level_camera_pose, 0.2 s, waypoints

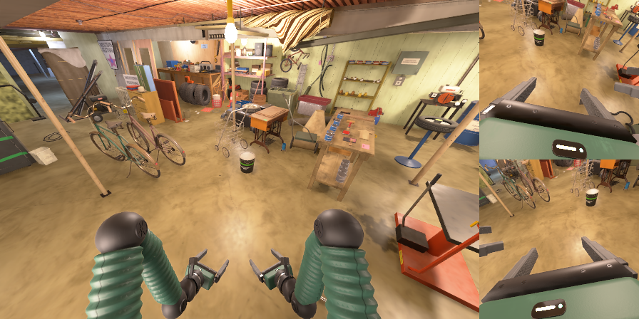R 106 795 343, -35 57 74, 91 0 42, 105. L -112 795 342, 34 58 74, 91 0 -41, 105. Base. Head 0 35. Camera 1860, 0 57 82, 100 0 0
R527699336465557574591500542105 L472699335534558574591500459105 B500500500 E500500

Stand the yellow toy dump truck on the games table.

R527699336465557575591500542105 L472699335534557575591500459105 B555504518
